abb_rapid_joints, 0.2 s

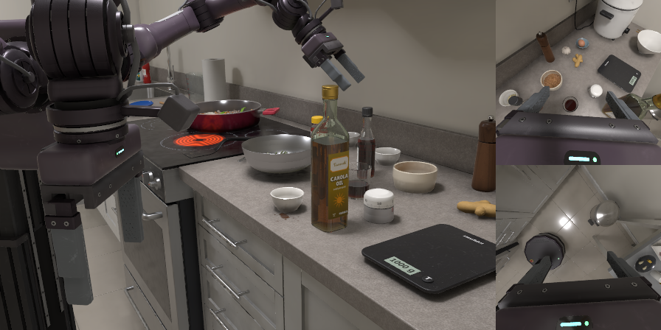R joints 6 131 -14 107 -70 37 106, 364 -495 207, 0 0 -100, 0 -100 0, 110. L joints 123 57 -105 105 -61 -2 123, 617 215 280, 66 -20 -73, -29 -96 0, 110. Torso joints 757. Base. Camera 578 -894 426, -17 94 -29, 99 17 -4
T_ROB_R: MoveAbsJ [6.0,131.2,-14.2,106.9,-70.3,37.1,106.2], vmax, fine, tool0;
T_ROB_R: g_MoveTo 110.0;
T_ROB_L: MoveAbsJ [123.1,57.1,-104.7,104.9,-61.4,-2.5,123.1], vmax, fine, tool0;
T_ROB_L: g_MoveTo 110.0;
Set_torso [756.6];
Set_base [0.0,0.0,0.0];

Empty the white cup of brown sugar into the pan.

T_ROB_R: MoveAbsJ [6.3,131.2,-14.3,107.2,-70.3,37.1,106.2], vmax, fine, tool0;
T_ROB_L: MoveAbsJ [126.9,63.4,-102.4,109.2,-66.0,-2.3,123.6], vmax, fine, tool0;
T_ROB_L: g_MoveTo 102.0;
Set_base [-0.1,0.1,0.0];
